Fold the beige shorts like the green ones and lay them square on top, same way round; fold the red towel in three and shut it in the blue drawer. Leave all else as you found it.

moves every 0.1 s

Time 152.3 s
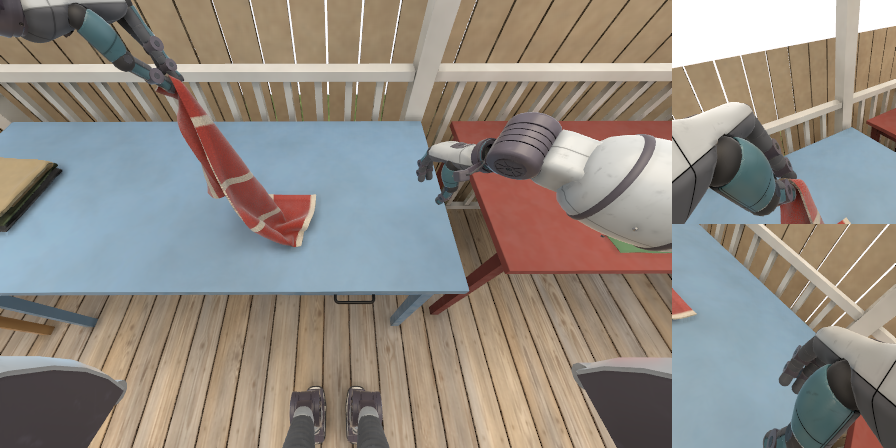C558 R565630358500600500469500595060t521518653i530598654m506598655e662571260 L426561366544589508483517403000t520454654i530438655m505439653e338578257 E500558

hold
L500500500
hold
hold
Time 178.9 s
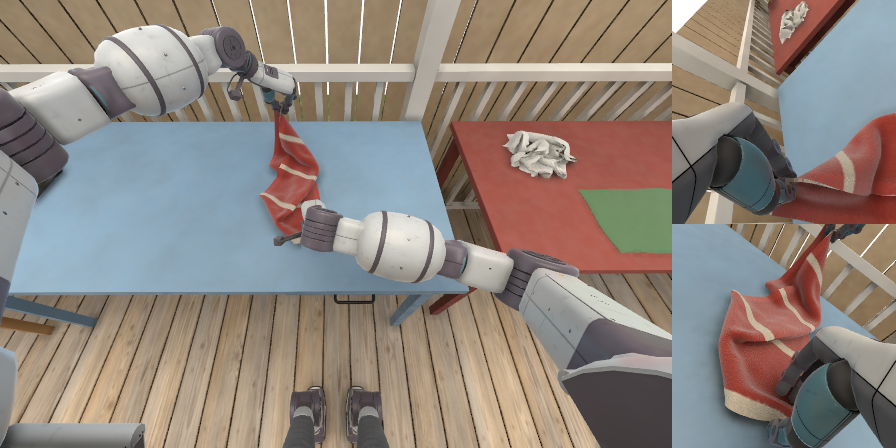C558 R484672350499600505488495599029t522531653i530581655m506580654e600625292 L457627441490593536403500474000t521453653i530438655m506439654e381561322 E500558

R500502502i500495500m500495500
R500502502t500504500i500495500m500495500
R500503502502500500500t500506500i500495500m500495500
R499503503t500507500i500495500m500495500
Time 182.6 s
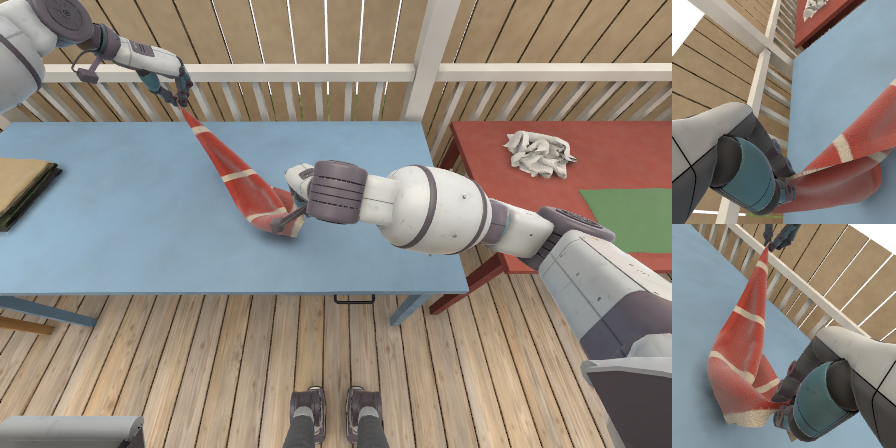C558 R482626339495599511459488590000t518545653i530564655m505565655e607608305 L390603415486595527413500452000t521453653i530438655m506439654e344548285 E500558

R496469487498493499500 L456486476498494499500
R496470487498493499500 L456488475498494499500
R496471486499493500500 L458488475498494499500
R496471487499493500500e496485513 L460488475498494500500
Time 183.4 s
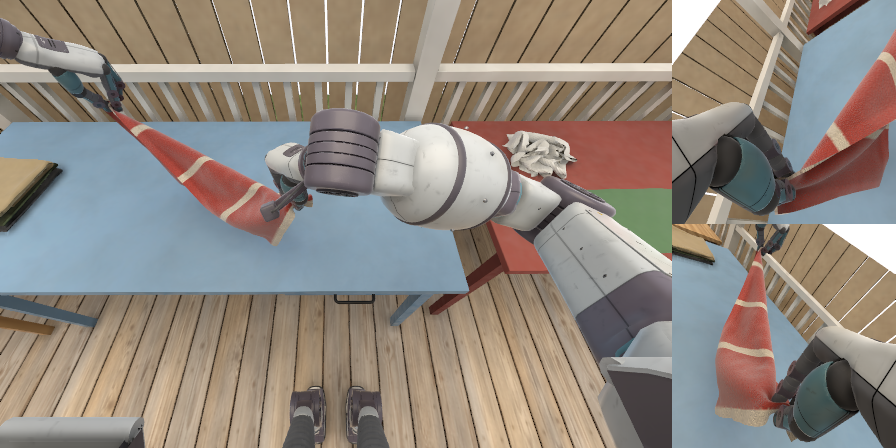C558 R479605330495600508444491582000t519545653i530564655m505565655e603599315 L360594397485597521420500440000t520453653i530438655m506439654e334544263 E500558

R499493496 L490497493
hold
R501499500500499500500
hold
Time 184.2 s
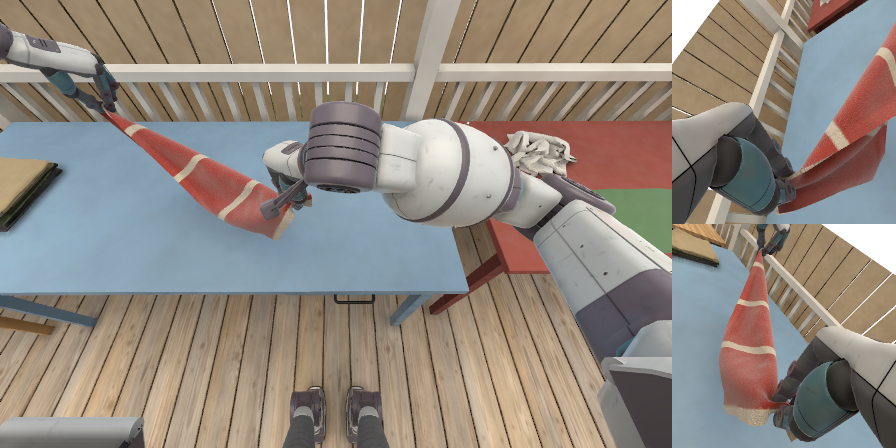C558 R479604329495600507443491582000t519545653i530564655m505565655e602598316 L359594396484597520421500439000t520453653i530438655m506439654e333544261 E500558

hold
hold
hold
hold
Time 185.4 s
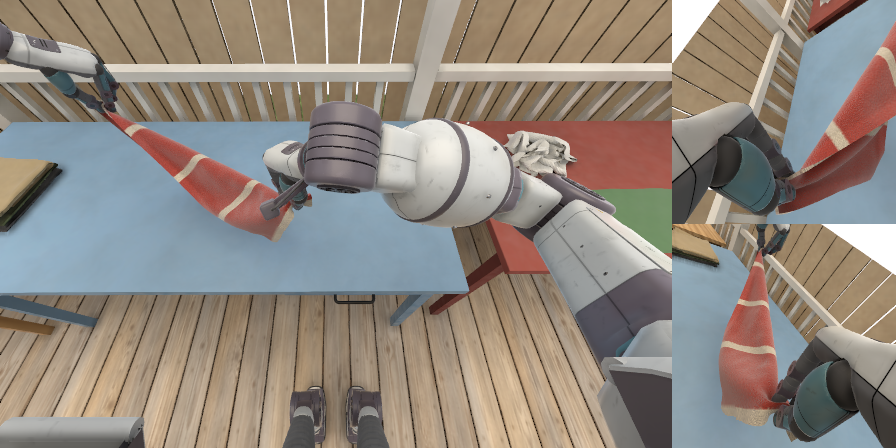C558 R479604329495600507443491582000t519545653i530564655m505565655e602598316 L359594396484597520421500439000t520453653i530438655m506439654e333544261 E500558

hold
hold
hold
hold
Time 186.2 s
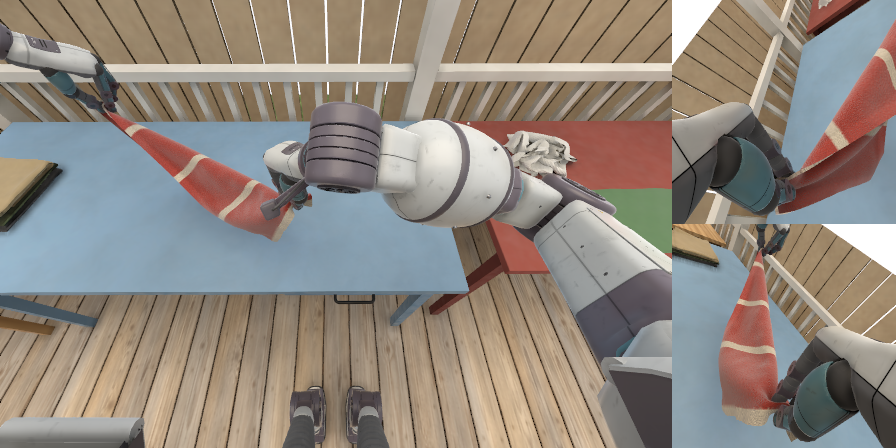C558 R479604329495600507443491582000t519545653i530564655m505565655e602598316 L359594396486597521419501441000t520453653i530438655m506439654e333544262 E500558

R504506505 L503506504500510494500
R506507506 L504506507501514493500
R507509506 L504509507501516491500
R506509506 L504508507501516491500
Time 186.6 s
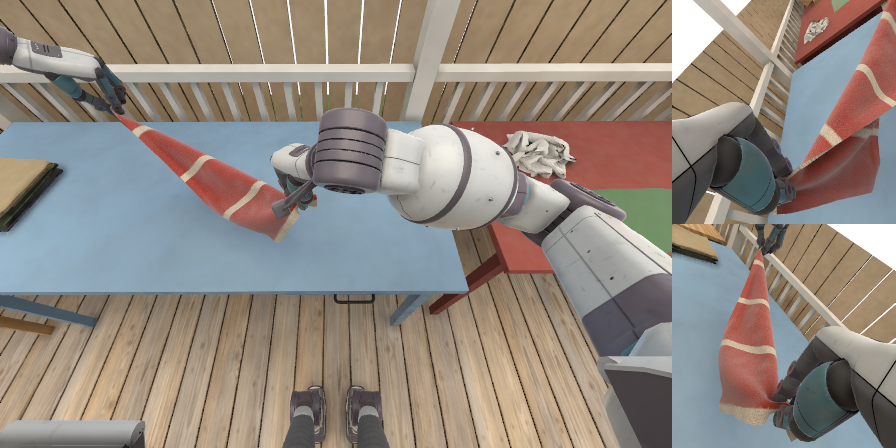C558 R481608332495600507443491582000t519545653i530564655m505565655e606599313 L361597399501597523410511458000t520453653i530438655m506439654e335546267 E500558

R506507506 L504508507501516491500
R506508506 L504509507501516491500
R506508507 L504508507501516491500
R506508506 L504508507500515492500
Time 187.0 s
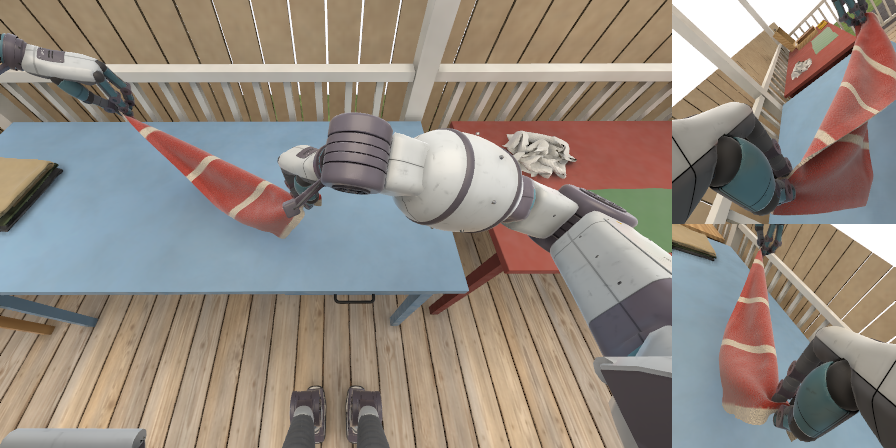C558 R484611335495600507443491582000t519545653i530564655m505565655e610599310 L363600401519596523405524480000t521453653i530438655m506439654e340551277 E500558

R506507505 L504506506500512493500e514506528
R504505504 L503505505500509495500
L502502502500505498500
hold
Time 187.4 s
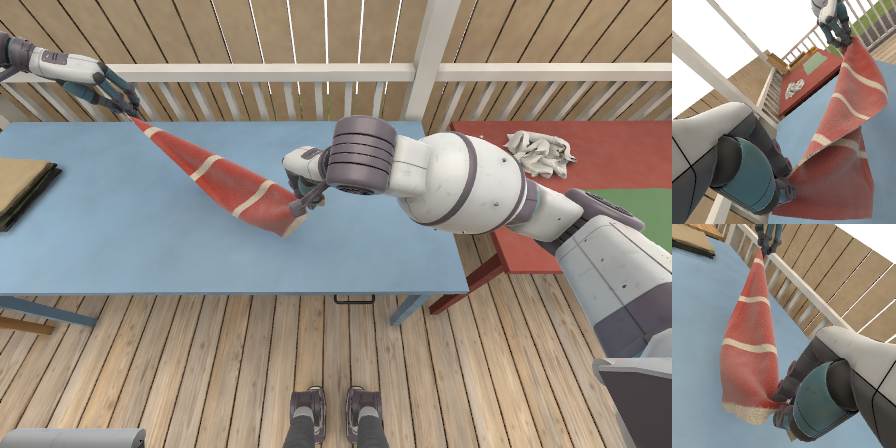C558 R485613335495600507443491582000t519545653i530564655m505564655e612600308 L365602402527594521405529490000t521453653i530438655m506439654e345553285 E500558

hold
hold
hold
hold
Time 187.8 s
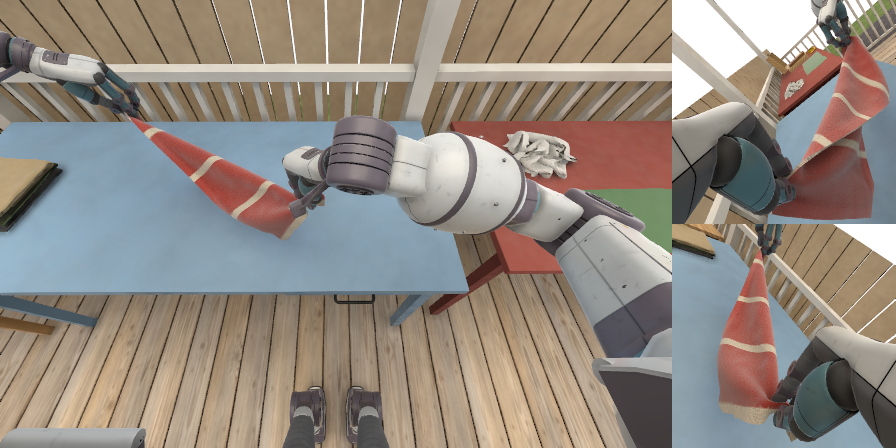C558 R485613335495600507443491582000t519545653i530564655m505564655e612600308 L365602402527594520405529490000t521453653i530438655m506439654e345553286 E500558

L499500501
hold
L499500500
hold
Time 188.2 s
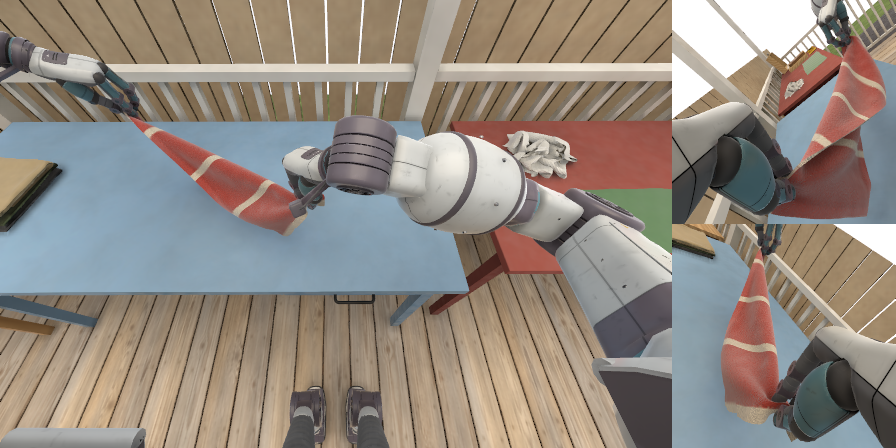C558 R485613335495600507443491582000t519545653i530564655m505564655e612600308 L364602403527594520405529490000t521453653i530438655m506439654e345553286 E500558

hold
hold
hold
L500500500
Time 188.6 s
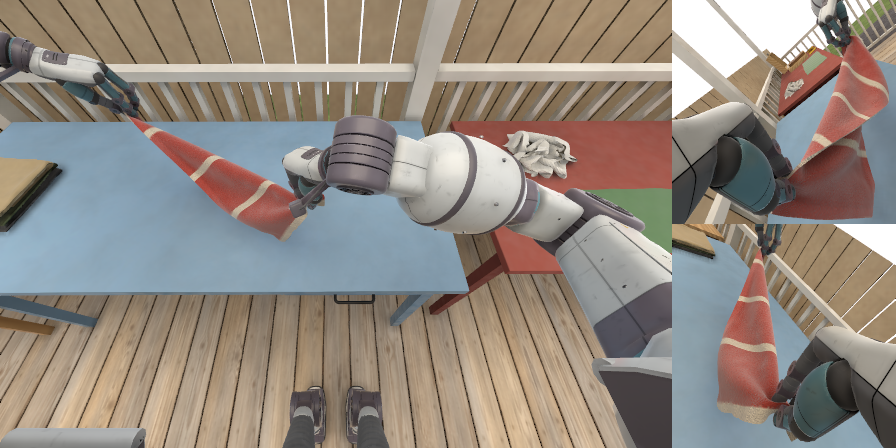C558 R485613335495600507443491582000t519545653i530564655m505564655e612600308 L364602402527594520405529490000t521453653i530438655m506439654e345553286 E500558

hold
hold
hold
hold
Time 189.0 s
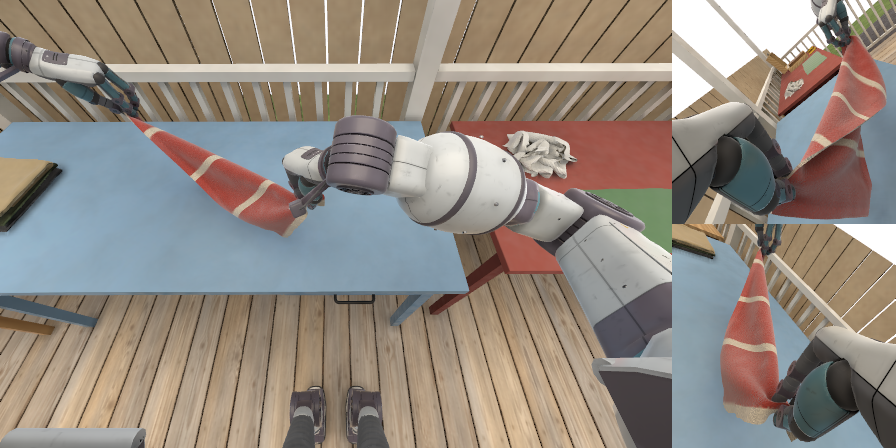C558 R485613335495600507443491582000t519545653i530564655m505564655e612600308 L364602403527594520405529490000t521453653i530438655m506439654e345553286 E500558

hold
hold
hold
hold
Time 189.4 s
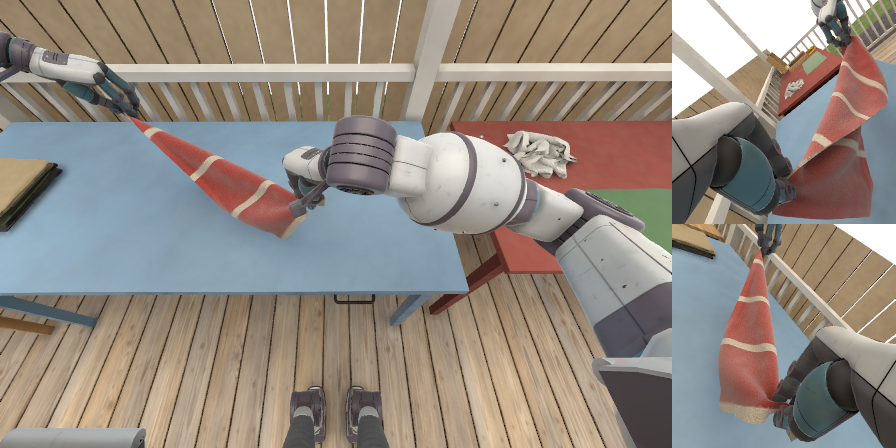C558 R485613335495600507443491582000t519545653i530564655m505564655e612600308 L364602403527594520405529490000t521453653i530438655m506439654e345553286 E500558

hold
hold
hold
hold
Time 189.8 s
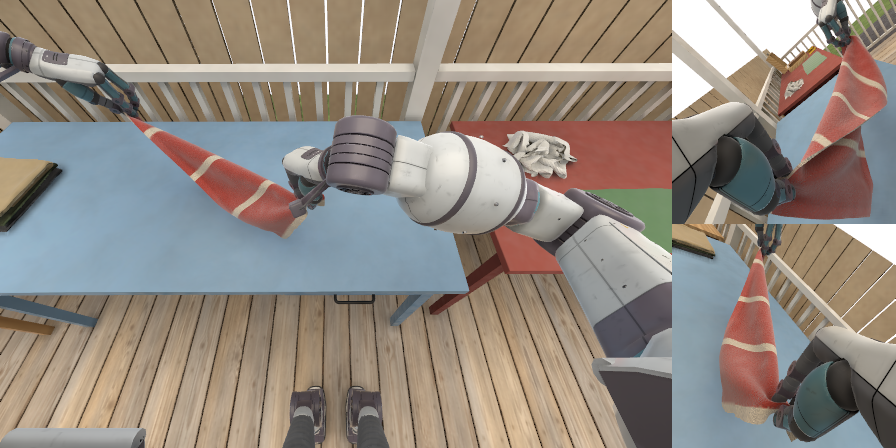C558 R485613335495600507443491582000t519545653i530564655m505564655e612600308 L364602403527594520405529490000t521453653i530438655m506439654e345553286 E500558

hold
hold
hold
hold
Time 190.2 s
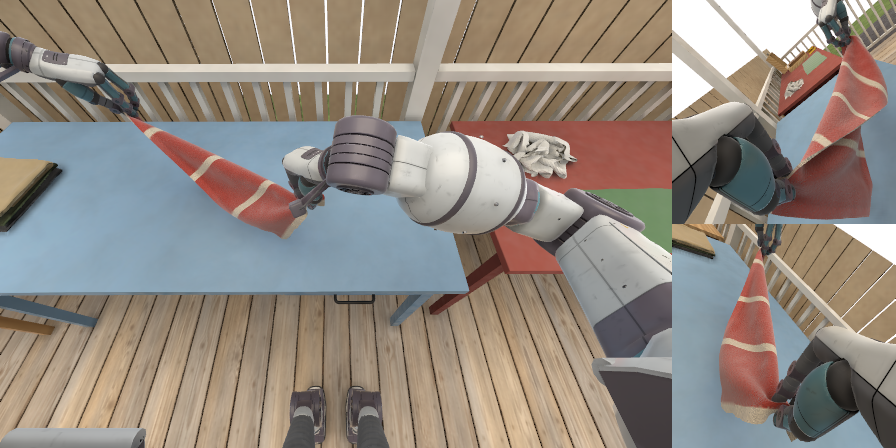C558 R485613335495600507443491582000t519545653i530564655m505564655e612600308 L364602403527594520405529490000t521453653i530438655m506439654e345553286 E500558

hold
hold
R504504503 L504504503500500501500
R508509507e511498494 L508508507501498502500
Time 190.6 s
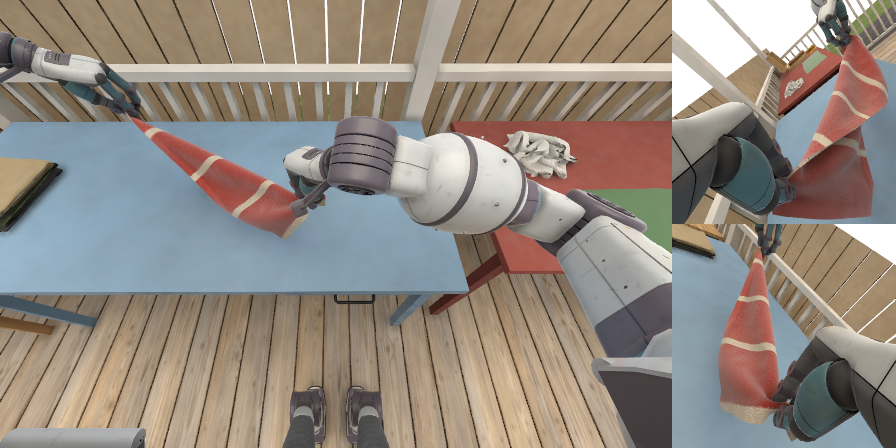C558 R486614336495600507443491582000t519545653i530564655m505564655e613600308 L365603403526594521405528490000t521453653i530438655m506439654e345553286 E500558

R514516513e518498489 L515513513502496504500
R518519518e521498485 L519515517502495506500
R521519520 L523515519503495507500
R522517521 L524513520503495506500
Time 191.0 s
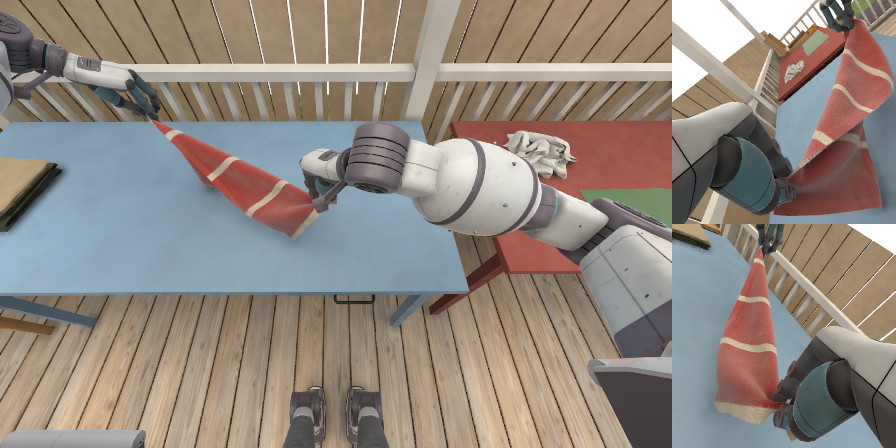C558 R493621343495600507443491582000t519545653i530564655m505564655e620599302 L373609410516595525404521484000t521453653i530438655m506439654e346554287 E500558

R522515521 L524512520504495506500
R523514522 L524512521504495506500
R523513522 L524511522504495506500
R524512522 L525509522503496506500e508498510
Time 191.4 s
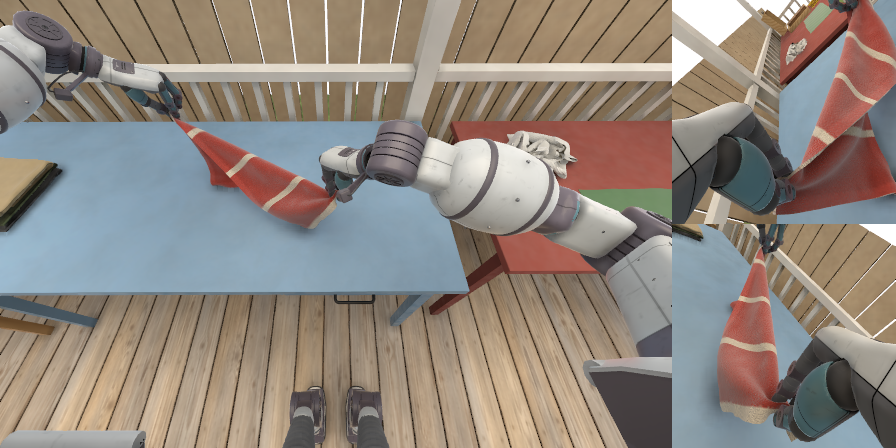C558 R502627352495600507443492581000t519545653i530564655m505564655e628597296 L382614419507595530403514478000t521453653i530438655m506439654e349556291 E500558

R525510523 L525507522504496506500e508496512
R524508523 L525505522504496506500
R520506519 L520505517503496505500
R514504513 L515503512502497503500
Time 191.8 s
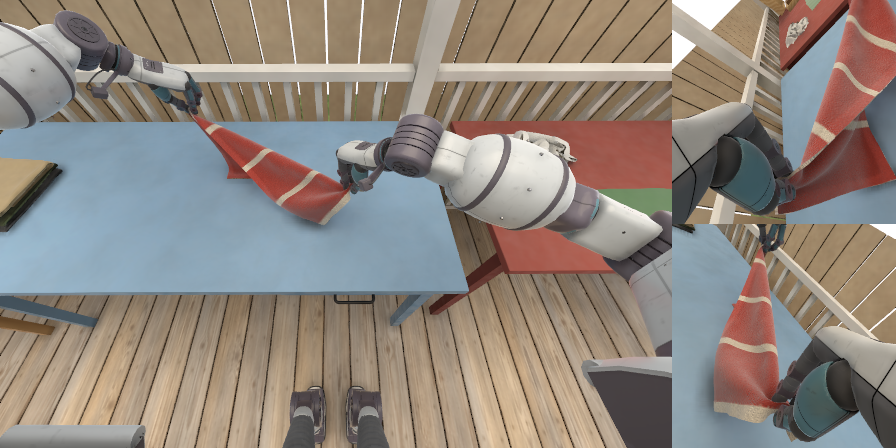C558 R511630360495600507443492582000t519545653i530564655m505564655e634594292 L391617428498594534404507473000t521453653i530438655m506439654e352555296 E500558

R507501507 L506500506
hold
hold
hold
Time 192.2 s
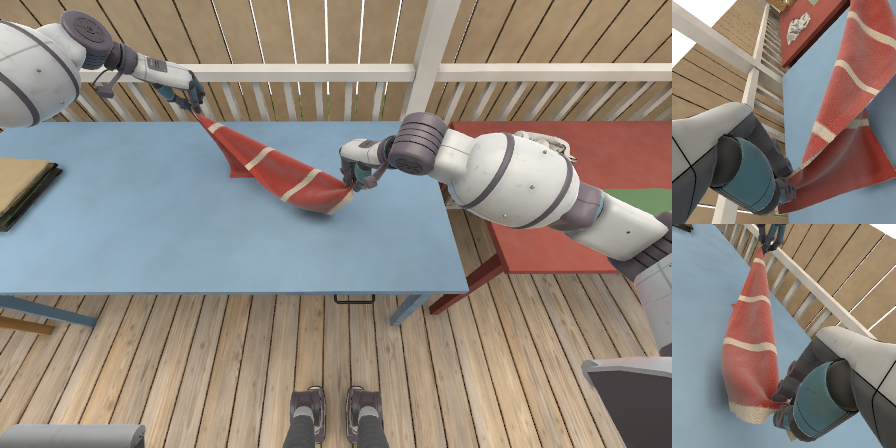C558 R513630362495600507443491582000t519545653i530564655m505564655e636594291 L392617429497594534404507473000t521453653i530438655m506439654e353555297 E500558

hold
L501500500
hold
L501500499
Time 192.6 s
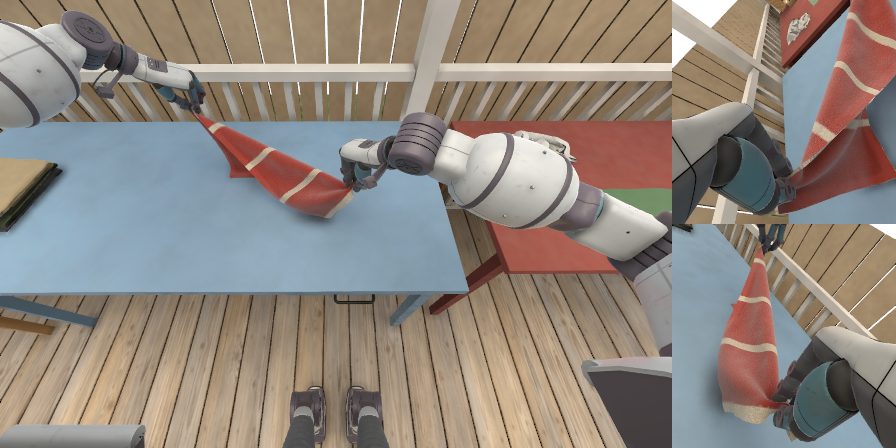C558 R513630362495600507443491582000t519545653i530564655m505564655e635594291 L393617429497594534404507473000t521453653i530438655m506439654e353555297 E500558

hold
hold
hold
hold
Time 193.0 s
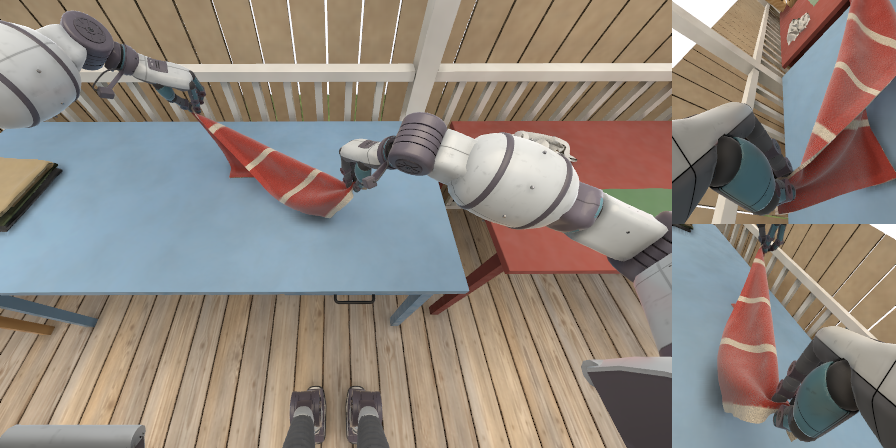C558 R513630362495600507443491582000t519545653i530564655m505564655e635594291 L393617428497594534404507473000t521453653i530438655m506439654e353555297 E500558

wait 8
R502501505 L502500505501499501500
R504502511 L504501511502498501500
R506503519e500495504 L507503519503497502500
R508504524e500494505 L509505524504496502500
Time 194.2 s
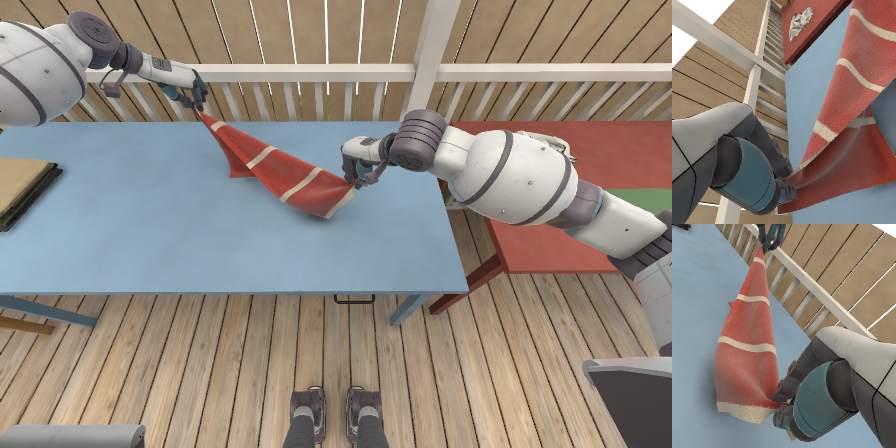C558 R514631366495600507443491582000t519545653i530564655m505564655e635593292 L394617433495593537405507471000t521453653i530438655m506439654e355556300 E500558

R509504527 L510505526505496502500
R509504527 L509505526505496502500
R509503527 L509504526505496502500e514501515
R509504527 L509503526506495502500e514500515
